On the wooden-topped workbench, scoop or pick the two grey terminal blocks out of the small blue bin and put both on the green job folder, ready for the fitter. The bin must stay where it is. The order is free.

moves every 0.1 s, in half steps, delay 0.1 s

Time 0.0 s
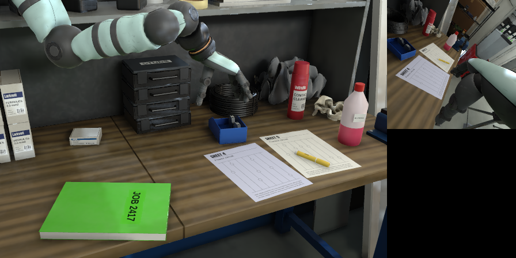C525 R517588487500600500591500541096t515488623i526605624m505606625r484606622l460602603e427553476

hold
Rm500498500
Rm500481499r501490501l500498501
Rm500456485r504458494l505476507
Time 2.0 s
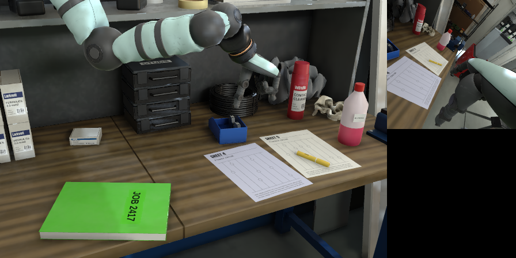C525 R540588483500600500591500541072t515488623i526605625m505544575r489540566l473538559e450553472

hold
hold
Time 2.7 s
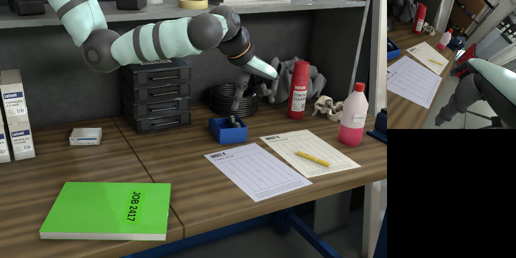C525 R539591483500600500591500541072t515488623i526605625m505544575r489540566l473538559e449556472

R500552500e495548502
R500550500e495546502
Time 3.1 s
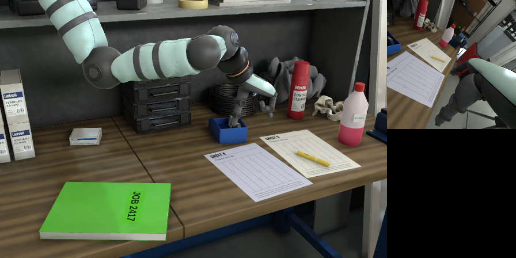C525 R540602483500600500591500541072t515488623i526605625m505544575r489540566l473538559e448566472

R500540500e500540500
R500540500e500540500
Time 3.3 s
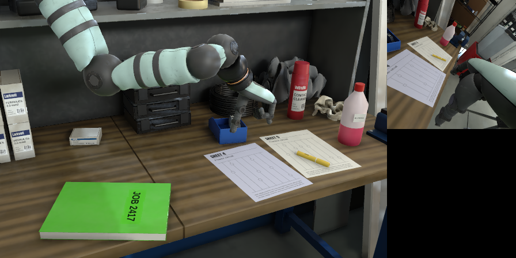C525 R540606483500600500591500541072t515488623i526605625m505544575r489540566l473538559e448571472

R500538500e500540500
R500534500e503538499
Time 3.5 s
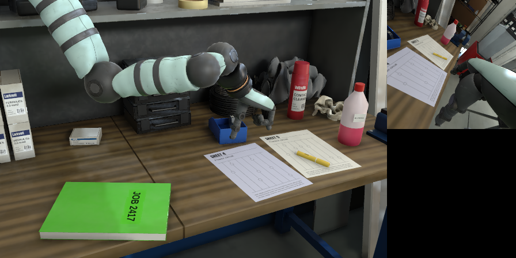C525 R539611483500600500591500541072t515488623i526605625m505544575r489540566l473538559e448575473

R500522500e508532496
hold
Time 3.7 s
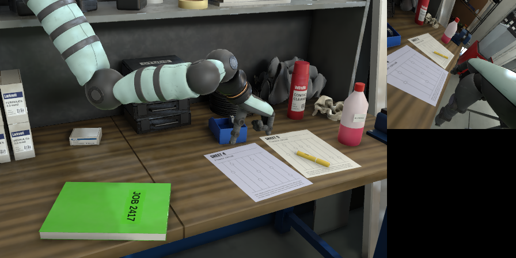C525 R539614483500600500591500541072t515488623i526605625m505544575r489540566l473538559e449579472

hold
hold
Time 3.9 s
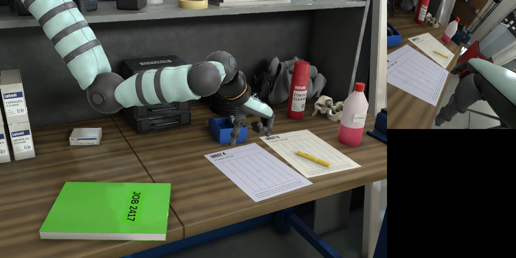C525 R539613483500600500591500541072t515488623i526605625m505544575r489540566l473538559e449579472

R500502500
hold
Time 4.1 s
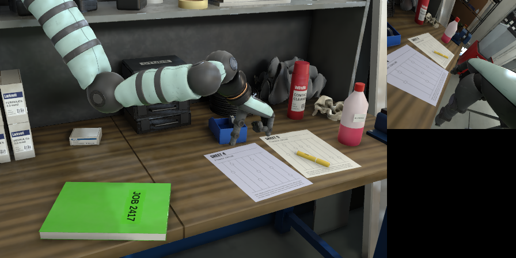C525 R539614483500600500591500541072t515488623i526605625m505544575r489540566l473538559e449579472

R501502509500498500500t500502501i500498501
R501506532501488498500t500505501i499494501
R501510556502478494500t500509501i499491501
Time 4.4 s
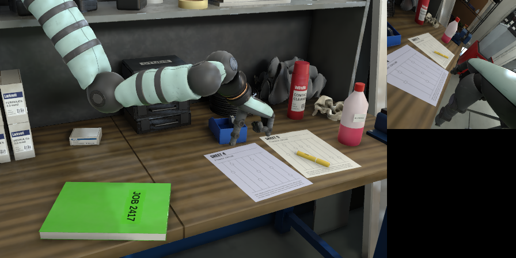C525 R540614484500600500591500541071t515488623i526605625m505544575r489540566l473538559e449579472

R501512573501472492500t500511501i499490500
R501514584502470490500t500511501i499490500
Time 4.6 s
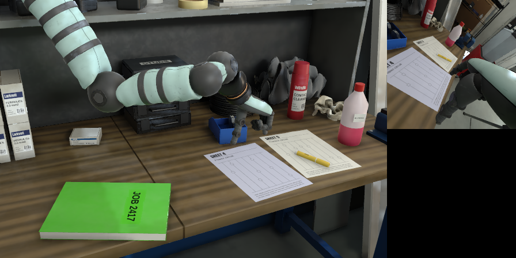C525 R540615492503600501586497551062t515494624i525597626m505544575r489540566l473538559e449580475

R502514586502468488500i499490500
R501514584500468487500i499490500
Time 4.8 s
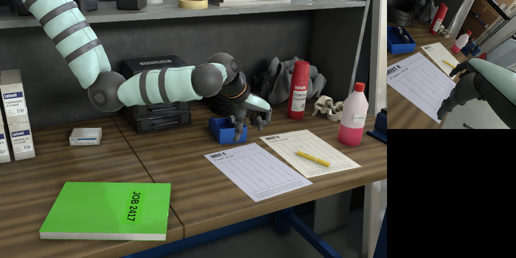C525 R540617501506600502579494561050t515502627i524590626m505544575r489540566l473538559e448581478

R501514584499468485500t500502498i499490500
R500516585500468483500t500505499i500494500
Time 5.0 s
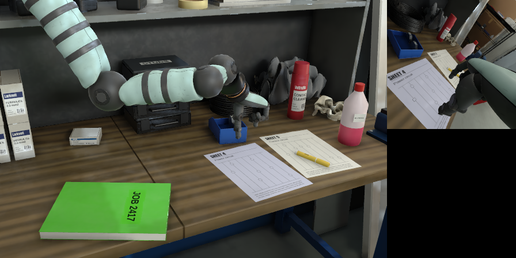C525 R541618510511599502571490570045t515503625i524584626m505544575r489540566l473538559e448581482

R500516585500470483500t500508500i500495500
R500514585500472483500t500510500i500496500
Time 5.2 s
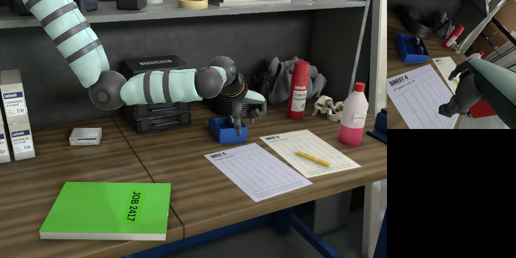C525 R541620520517598504561486578040t515507624i523580626m505544575r489540566l473538559e447582485

R499514587498472482500t500505500i500493499m500500499
R501516588498470482500t500497500i500499500m500500499
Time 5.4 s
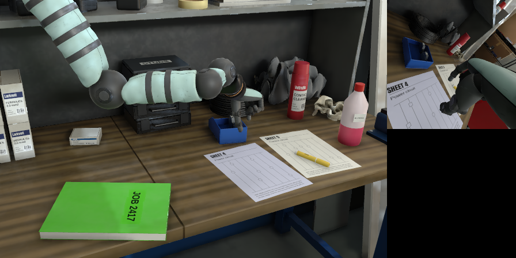C525 R541621529523597506551483584033t515513625i523577626m505544574r489540566l473538559e447582488

R501514590496470482500t500498500i500501500m500499500
R501514590494472481500t500503500m500500501
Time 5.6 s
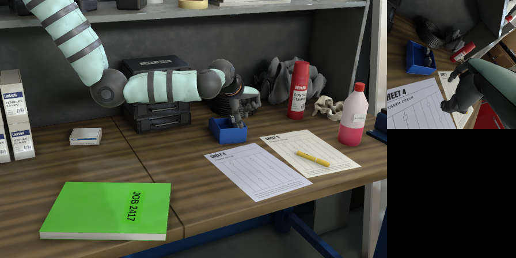C525 R541623537527596507543482589032t515512625i523574625m505544574r489540566l473538559e447582489

R500516592494472483500
R501518588494472483500t500505500
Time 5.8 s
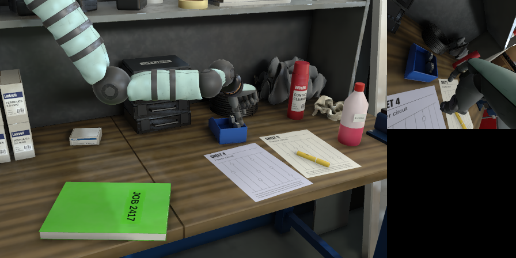C525 R542625550534594508528481594032t515513625i523577626m505543574r489540566l473538559e449581495

R503520584493470485500t501516498i499484497m500500498r500501499l500500499
R500522581490470486500t500501500i500499500m500500499r500500499l500500499
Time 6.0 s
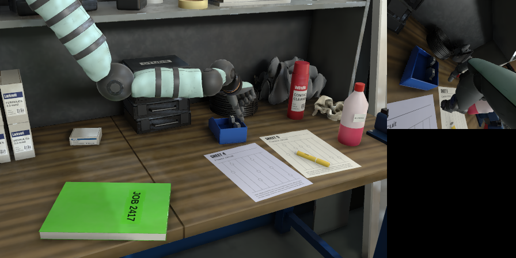C525 R542627559539592510517483597029t515516625i523576625m505544575r489540566l473538559e452579499

R503520572490472488500t499499500r500500501l500500501
R500522562489474489500t499494500m500500501r500500501l500500501
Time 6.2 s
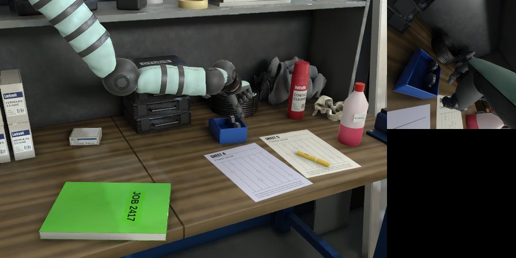C525 R543629568542590511505486599021t516521624i523570625m505544573r489540565l473538559e455576503

R502520552490476492500
R500518540493482495500t500499500i500501500
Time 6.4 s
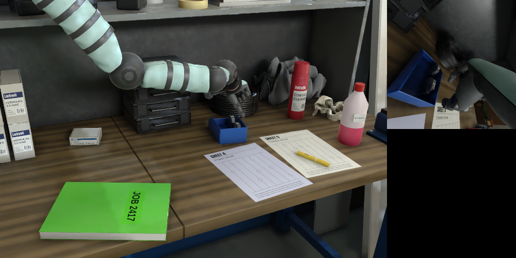C525 R543631573544589511497489599026t515518624i523575625m505543574r489540566l473538560e457575505

R499510521497490497500
hold
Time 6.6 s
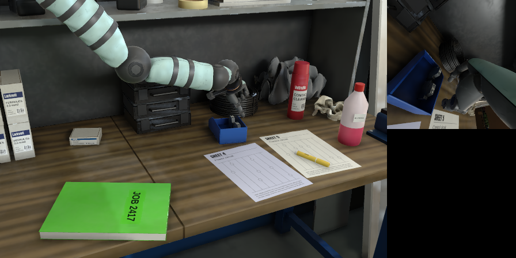C525 R543633578545588512489493599028t515517624i523576626m505544574r489540566l473538560e460571508

hold
hold
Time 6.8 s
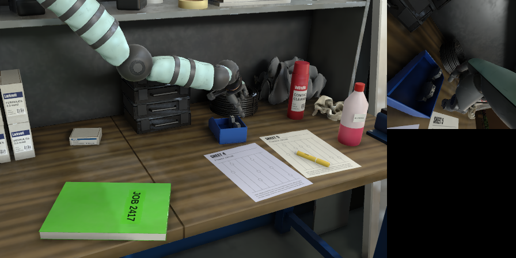C525 R543633579546588512488493599028t515517624i523576625m505544574r489540566l473538560e460571508

R497522501
R493544502
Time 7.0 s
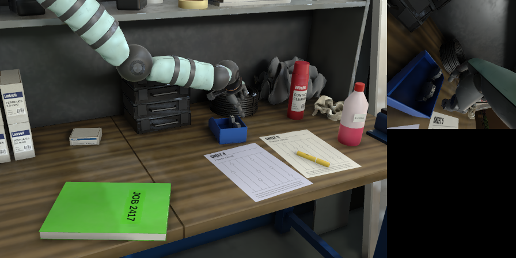C525 R543634579546588512488493599028t515517624i523576625m505544574r489540566l473538560e460571508

R493550502
R497544501
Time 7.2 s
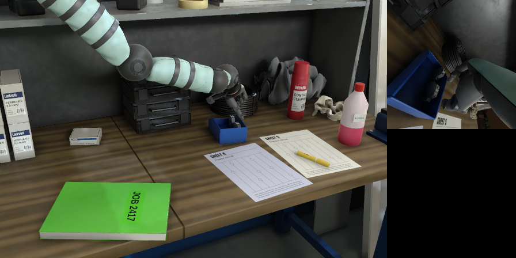C525 R542639579545588512488493599028t515517624i523576625m505544574r489540566l473538560e461571509

R500536500
R500528500
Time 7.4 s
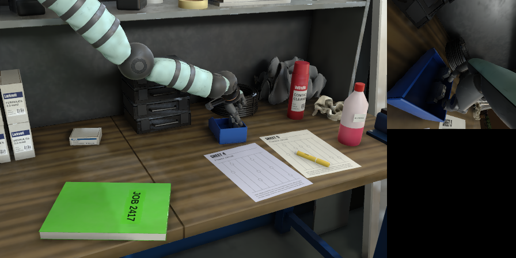C525 R542643579545588512488493599028t515517624i523576625m505544574r489540566l473538560e462570509

R500516500
hold
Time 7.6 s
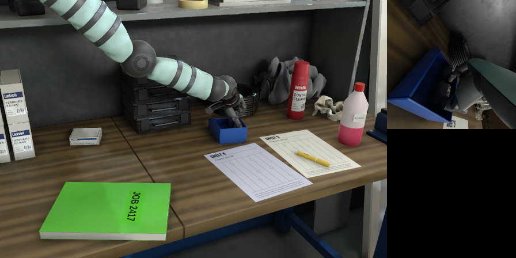C525 R542647579545588512488493599028t515517624i523576625m505544574r489540566l473538560e463568510

hold
Rt500502500i500499500
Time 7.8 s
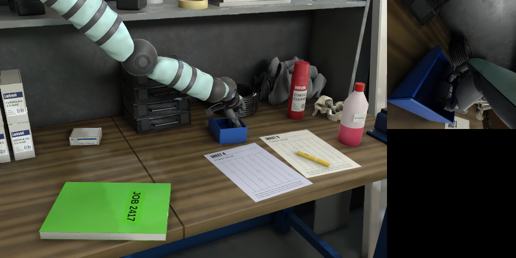C525 R542647579546588512488493599028t515517624i523576625m505544574r489540566l473538560e463568510

Rt500505500i499495500
Rt500505500
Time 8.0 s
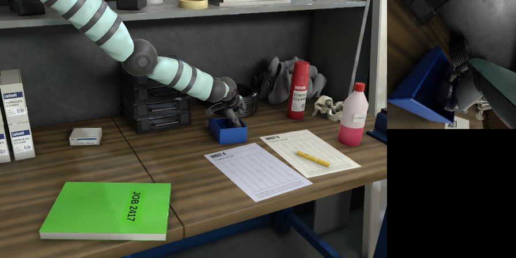C525 R542647579546588512488493599027t515518624i523575625m505544574r489540566l473538560e463568510

Rt500505500i499495500
Rt501500500i500499500
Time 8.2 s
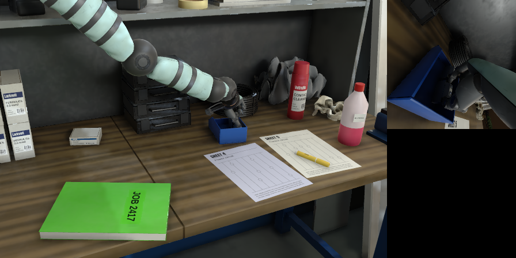C525 R542647579546588512488493599022t515521624i523572626m505544574r489540566l473538560e463568510

Rt501505499i500494499m500500499r500500499l500500499
Rt501511498i499489498m500500497r500500497l500500497
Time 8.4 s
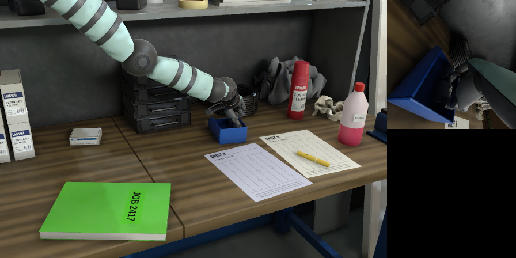C525 R542647579546588512488493599022t515520624i523572626m505544574r489540566l473538559e463568510

Rt501515497i499486496
Rm500500497r500500497
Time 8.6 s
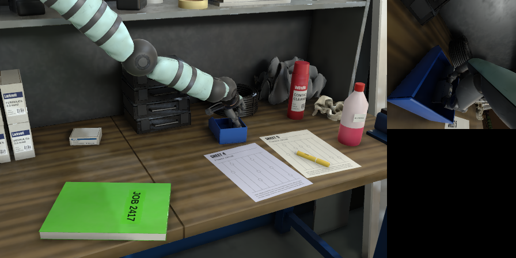C525 R542647579546588512488493599022t514521624i523572626m505544572r489540564l473538557e463568510

Rm500500497r500500497l500500498
Rm500500497r500500497l500500498
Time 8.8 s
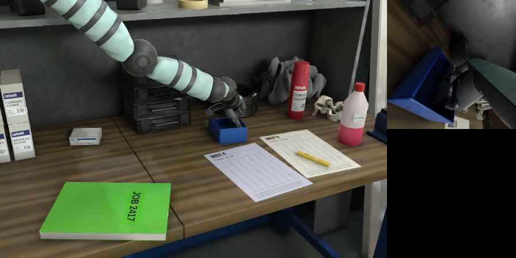C525 R542647579546588512488493599022t514520624i523572626m505544571r489540563l473538557e463568510

Rm500500497r500500497l500500498
Rm500500497r500501497l500500498
R500496500
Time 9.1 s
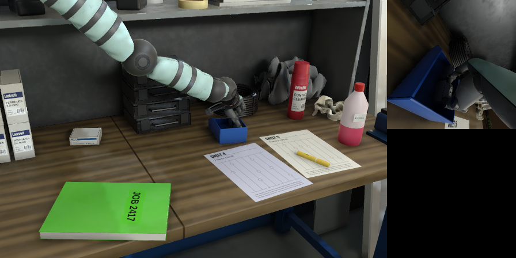C525 R542647579546588512488493599022t514520624i523572625m505544568r489540560l473538555e463568510

R500482500m500500497r500501497l500501498
R500464500
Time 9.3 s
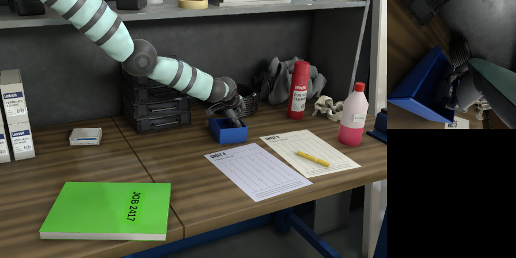C525 R542646579546588512488493599022t514520624i523572625m505544566r488541558l473538554e463569510

R500442500
R499430497500504500500m500501498r500501499l500501498
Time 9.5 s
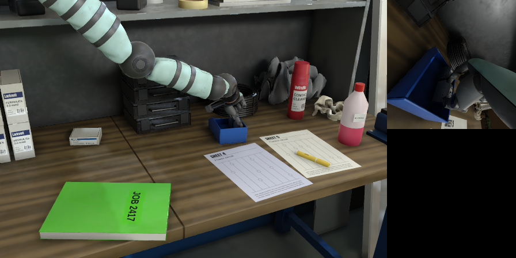C525 R542641579546588512488493599022t514520624i523572625m505544565r488541557l473539553e460571509

R496440492505516504500
R489456485511526506500
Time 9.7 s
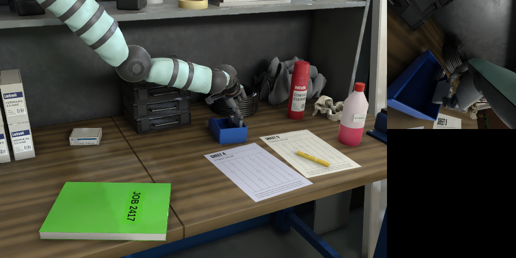C525 R542633578546588511491492599023t514520624i523572625m505544564r488542556l472539551e457574507

R481470471513532505500
R475478459513534505500
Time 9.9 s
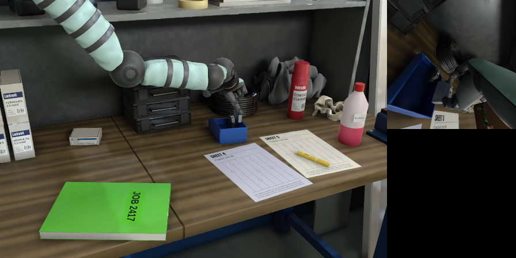C525 R540629576545589510502488599023t514520624i523572625m505545563r488542556l472539551e450579505

R468488448512534507500
R466494442511534506500
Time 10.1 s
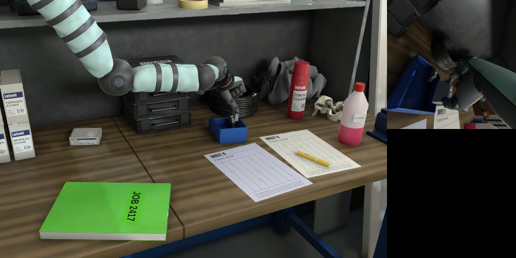C525 R537627571544589509515483597023t514520624i523572625m505545563r488542556l472539551e442584502

R463500435508534507500
R459502431508534507500
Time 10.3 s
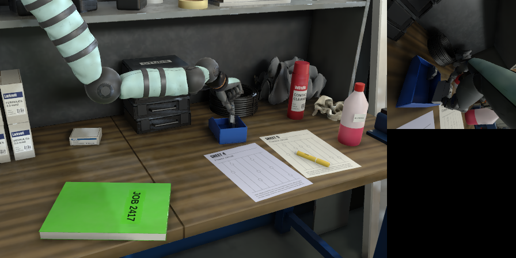C525 R534626566543590507525480595023t514520624i523572625m505545563r488542556l472539551e438586500

R458502429505536508500
R455502426504536508500
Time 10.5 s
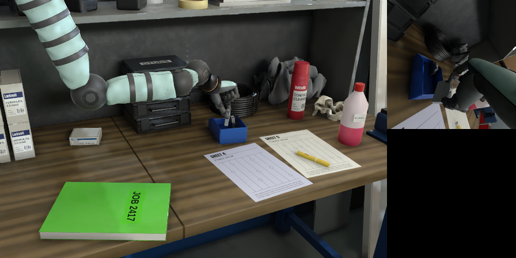C525 R528627556540591504541478588023t514520624i523572625m505545563r488542556l472539551e425590495

R453502420500536506500
R449504415497534507500
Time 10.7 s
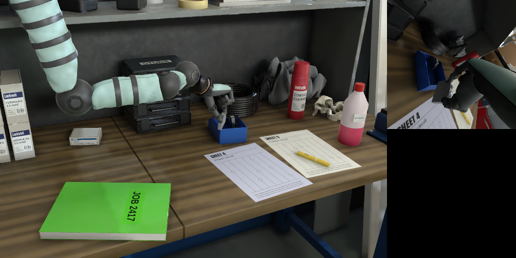C525 R523627548538593499554479582023t514520624i523572625m505545563r488542556l472539551e415592493

R448504412496534509500
R448502410495532509500
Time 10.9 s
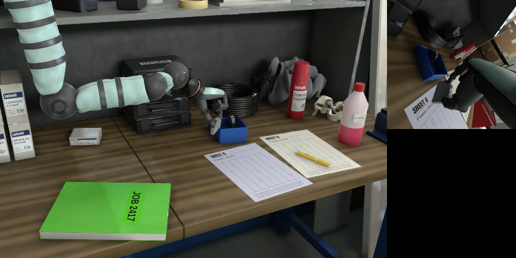C525 R519627541535593495562480576023t514520624i523572625m505545563r488542556l472539551e411593491

R446502409491530507500
R445502407488528508500
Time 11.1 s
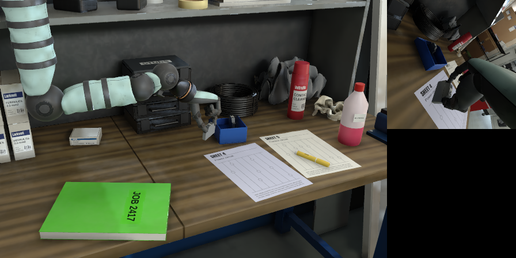C525 R511627528530595489574484566023t514520624i523572625m505545563r488542556l472539551e398593488

R445504407488524510500
R447504408486522508500
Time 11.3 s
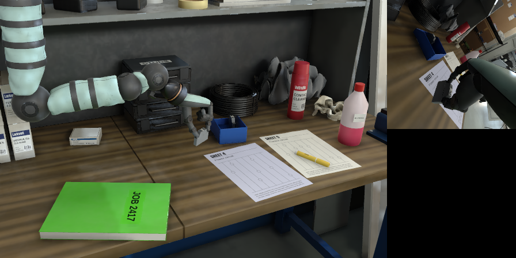C525 R506628520527595484579488560023t514520624i523572625m505545563r488542556l472539551e394593487

R447504408486520508500
R445504407486520510500
